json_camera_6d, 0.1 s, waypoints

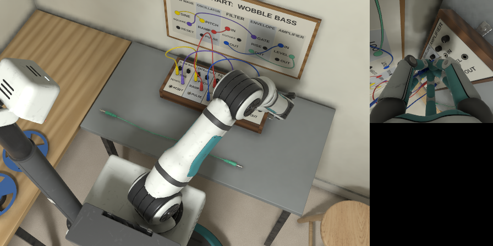R 275 -116 1670, -17 -25 95, -74 68 4, 5, tips 0 -16 145, 7 -6 140, 5 6 140, -6 5 140, -17 -1 145. Base. Camera 2347, -3 -48 -88
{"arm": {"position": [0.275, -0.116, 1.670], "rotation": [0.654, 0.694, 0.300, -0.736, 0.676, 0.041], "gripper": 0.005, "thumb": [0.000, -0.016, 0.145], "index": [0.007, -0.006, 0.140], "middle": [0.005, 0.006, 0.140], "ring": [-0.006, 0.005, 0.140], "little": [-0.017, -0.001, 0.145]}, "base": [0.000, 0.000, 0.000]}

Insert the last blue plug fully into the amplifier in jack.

{"arm": {"position": [0.275, -0.110, 1.677], "rotation": [0.656, 0.693, 0.299, -0.735, 0.676, 0.045], "gripper": 0.000, "thumb": [-0.001, -0.003, 0.137], "index": [-0.004, 0.001, 0.132], "middle": [-0.003, -0.004, 0.133], "ring": [0.002, -0.002, 0.133], "little": [0.007, -0.012, 0.131]}, "base": [0.001, 0.000, 0.000]}
